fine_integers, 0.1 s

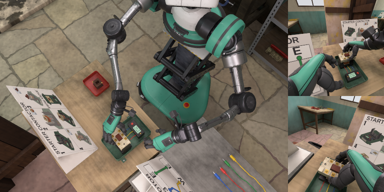R 674 114 902, 6 41 -91, 100 -9 2, 49, tips 16 13 124, 21 78 125, 5 78 125, -12 77 121, -27 77 109. L 575 234 965, -8 -57 -82, -99 13 1, 50, tips 15 -14 124, 23 -79 125, 6 -79 125, -10 -40 66, -22 -39 60. Base. Camera 851 459 2217, -29 -28 -92, -68 74 -1
67394,11422,90206,-20893,-19086,-4732,4949,1638,1338,12439,2068,7798,12517,454,7777,12530,-1238,7738,12120,-2662,7665,10898,57469,23403,96521,17376,-19702,5388,4989,1503,-1447,12434,2335,-7946,12528,616,-7926,12529,-1012,-3988,6597,-2161,-3932,5957,0,0,0

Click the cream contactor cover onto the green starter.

67392,11416,88365,-20974,-19016,-4542,3487,1838,4939,11439,2068,5898,12117,454,6677,12230,-1238,7338,12120,-2762,7465,10898,57696,23461,96363,17370,-19680,5373,5002,1515,-1469,12434,2334,-7960,12528,591,-7987,12523,-1026,-4008,6543,-2137,-3938,5953,0,2,1
